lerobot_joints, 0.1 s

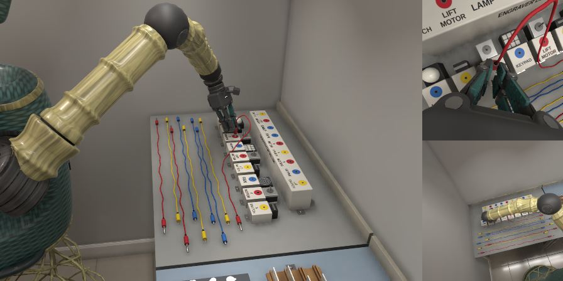R joints 125 -13 38 79 -56 -63 123, 813 150 78, 24 -33 -91, -83 -55 -2, 12. Torso joints 584. Base. Camera 175 -1055 810, 36 78 -51, 91 -42 1
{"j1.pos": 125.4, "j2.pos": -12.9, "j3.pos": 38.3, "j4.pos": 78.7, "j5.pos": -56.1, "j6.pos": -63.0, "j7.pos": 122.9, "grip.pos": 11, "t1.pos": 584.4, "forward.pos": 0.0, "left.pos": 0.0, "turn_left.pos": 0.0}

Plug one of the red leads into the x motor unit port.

{"j1.pos": 124.5, "j2.pos": -13.0, "j3.pos": 38.3, "j4.pos": 77.7, "j5.pos": -55.4, "j6.pos": -63.8, "j7.pos": 121.7, "grip.pos": 0, "t1.pos": 584.3, "forward.pos": 0.1, "left.pos": 0.0, "turn_left.pos": 0.0}
